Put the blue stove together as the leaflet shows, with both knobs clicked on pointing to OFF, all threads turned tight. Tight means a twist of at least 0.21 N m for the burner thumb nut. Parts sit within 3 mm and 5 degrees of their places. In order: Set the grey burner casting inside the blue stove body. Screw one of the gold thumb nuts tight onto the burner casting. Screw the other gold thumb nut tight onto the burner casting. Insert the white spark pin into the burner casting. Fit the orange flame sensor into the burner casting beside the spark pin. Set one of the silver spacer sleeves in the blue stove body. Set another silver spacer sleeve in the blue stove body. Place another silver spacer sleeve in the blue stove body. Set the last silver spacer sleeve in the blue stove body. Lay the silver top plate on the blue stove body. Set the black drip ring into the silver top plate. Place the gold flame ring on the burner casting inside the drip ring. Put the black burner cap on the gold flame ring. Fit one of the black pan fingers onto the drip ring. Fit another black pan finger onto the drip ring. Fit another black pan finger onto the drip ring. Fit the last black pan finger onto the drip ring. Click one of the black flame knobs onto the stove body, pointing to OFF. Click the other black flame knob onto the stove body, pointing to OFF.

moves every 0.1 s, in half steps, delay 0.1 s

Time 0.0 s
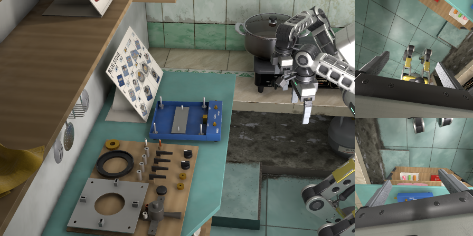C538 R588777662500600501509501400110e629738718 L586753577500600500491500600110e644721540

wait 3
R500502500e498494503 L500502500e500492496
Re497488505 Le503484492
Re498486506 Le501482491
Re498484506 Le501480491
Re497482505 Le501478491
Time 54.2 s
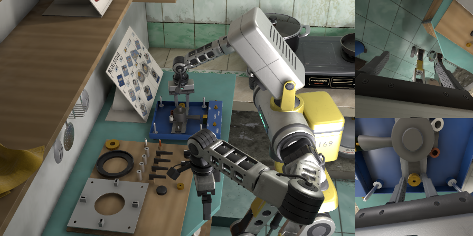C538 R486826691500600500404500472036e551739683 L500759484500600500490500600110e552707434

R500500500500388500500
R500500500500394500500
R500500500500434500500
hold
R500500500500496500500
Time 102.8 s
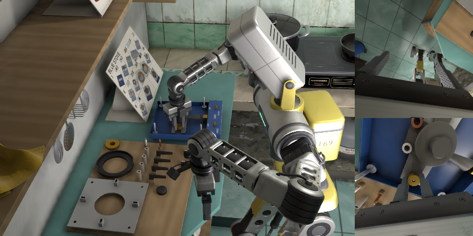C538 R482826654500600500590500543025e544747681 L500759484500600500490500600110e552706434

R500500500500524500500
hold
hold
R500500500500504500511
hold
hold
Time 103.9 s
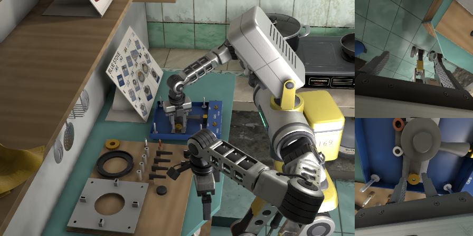C538 R482823654500600501597500526036e545747681 L500759484500600500490500600110e552706434

R470434481498486499500
R444446465498486499500
R421466453500488500500
R410484448500486500500e412552456
R409496445500486500500e410540448
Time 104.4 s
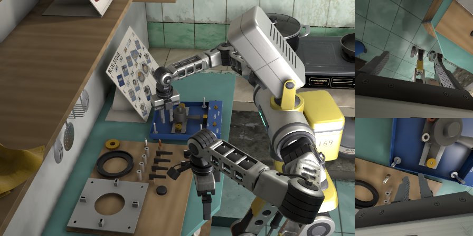C538 R468810646500600500593500537022e536752678 L500759484500600500490500600110e552706434

R416500450500486500500
R428502457500488500500
R450510471500490500500
R470514481501492503500
R485510490501496503500
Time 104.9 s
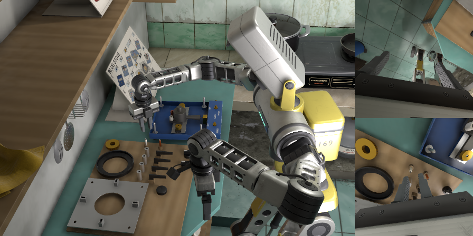C538 R448812634501600500587499549022e514760663 L500759484500600500490500600110e552706434

hold
hold
hold
R500516500
R501532498
R501544498
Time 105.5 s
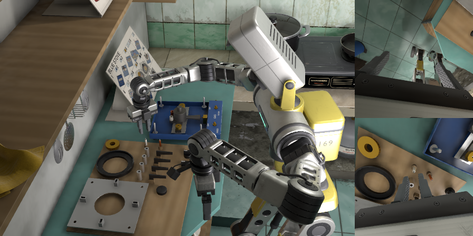C538 R448813634500600500587500549022e514761663 L500759484500600500490500600110e552707434

R500550500
R500548500
R500540500
R500530500
R500520500
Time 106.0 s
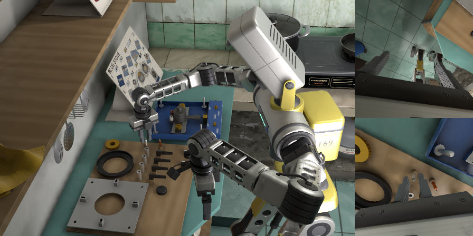C538 R448826634500600500587500549022e514765661 L500759484500600500490500600110e552707434

R500510500
hold
hold
R500500500500500500478
hold
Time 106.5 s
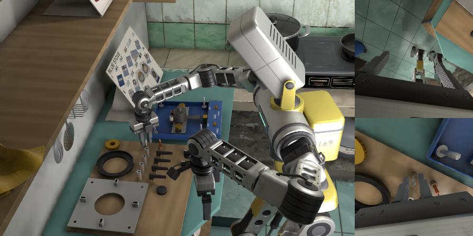C538 R448828634500600500587500549010e515766661 L500759484500600500490500600110e552707434

hold
hold
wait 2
R500482500
R500462500500496500500
R504438505500482500500
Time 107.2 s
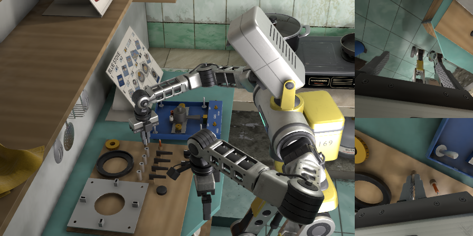C538 R448826634500600500587500549006e515766661 L500759484500600500490500600110e552707434

R510422514500464500500
R524420534500446500500
R540430556498432499500
R553454573498426499500
R561478583500424500500
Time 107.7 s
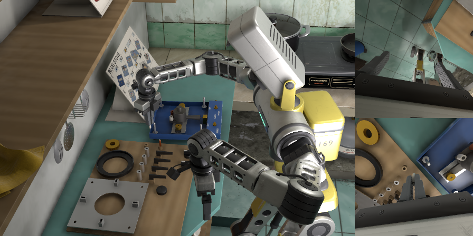C538 R455807643500600499556500583006e520757669 L500759484500600500490500600110e552707434

R564494585500424500500
R564502585501424498500
R558514577501424498500
R548524563500426500500
R529530540500438500500
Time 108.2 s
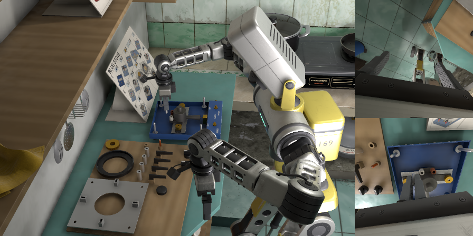C538 R471807665501600500488500599006e540747680 L500759484500600500490500600110e552707434

R513530520500454500500
R503520507500474500500
hold
R500500500
R500500500
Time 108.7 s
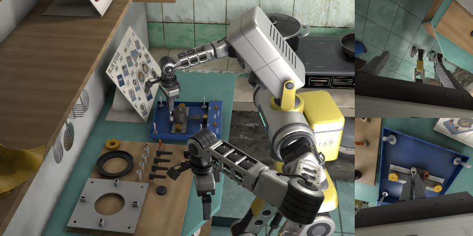C538 R474812669501600500461501592006e544745681 L500759484500600500490500600110e552707434

R500502500
R500508500
R503514499502500501500
R501514498
R500512500
R500510500
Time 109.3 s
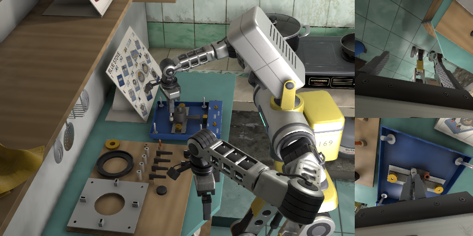C538 R474815669500600500461500592006e544745681 L500759484500600500490500600110e552707434

R500510500
R500510500
R500512500
R500514500
R500516500
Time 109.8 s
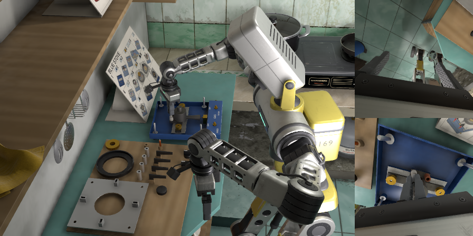C538 R474818669500600500461500592006e543746681 L500759484500600500490500600110e552707434

R500512500
R500508500
R500504500
hold
hold
R500500500500500500511
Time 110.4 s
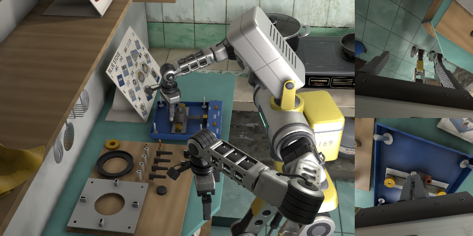C538 R474820669500600500461500592006e543747681 L500759484500600500490500600110e552707434

hold
hold
hold
R500492500
R500478500
R499458497500506500500
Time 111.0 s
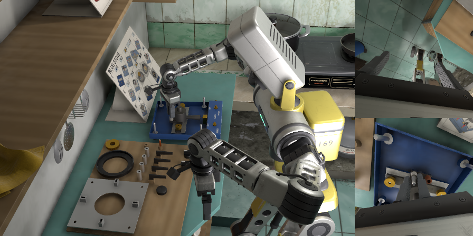C538 R474820669500600500461500592017e543747681 L500759484500600500490500600110e552707434

R498442492500516500500
R490442470500530500505
R480462438500540500500
R473480415498546499500
R471494406498548499500
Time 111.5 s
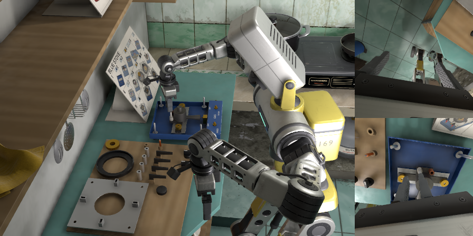C538 R471807659500600500484500599022e539748680 L500759484500600500490500600110e552707434

R470504405500550500500
R471510406500550500500e439528469
R476522419500548500500e448526470
R481536436500548500500
R489542458500544500500
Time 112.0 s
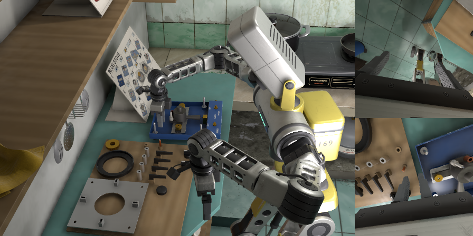C538 R464810635500600501530499596022e525757672 L500759484500600500490500600110e552707434

R494538480499536502500
R497526493499522502500
R500512500500510500500
hold
R500500500
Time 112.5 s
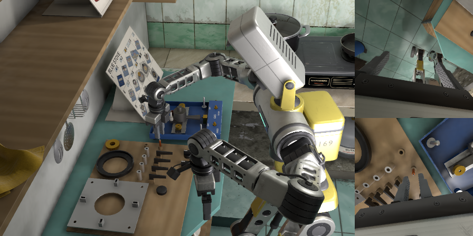C538 R463817631500600500551500586022e523759670 L500759484500600500490500600110e552707434

hold
R498508499
R499524497
R499538497
R500544500
R500540500
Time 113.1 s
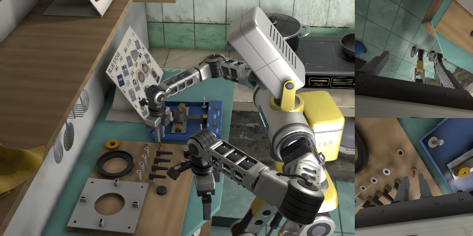C538 R463823631500600500551500586022e523762669 L500759484500600500490500600110e552707434

R500528500
R500516500
R500506500
hold
R500500500499500502478
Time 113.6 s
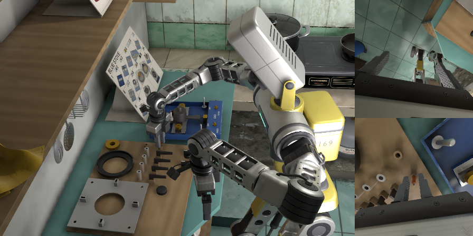C538 R463828631500600500551500586022e523763669 L500759484500600500490500600110e552707434

hold
hold
hold
hold
hold
R500484500
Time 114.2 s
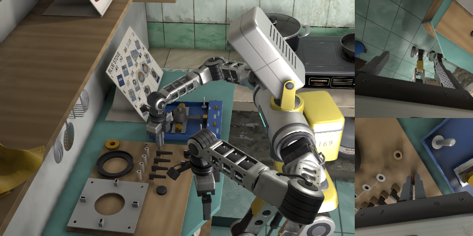C538 R463828631499600500551500586006e524763669 L500759484500600500490500600110e552707434

R500464500
R501440503
R502424508499502497500
R506418528498504499500
R515422552500504500500
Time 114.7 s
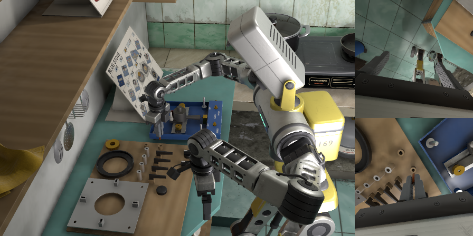C538 R463814632500600499552500586006e524759671 L500759484500600500490500600110e552707434

R521442575500504500500
R523464590500506500500
R525484599
R526496601500504500500
R529504601500506500500
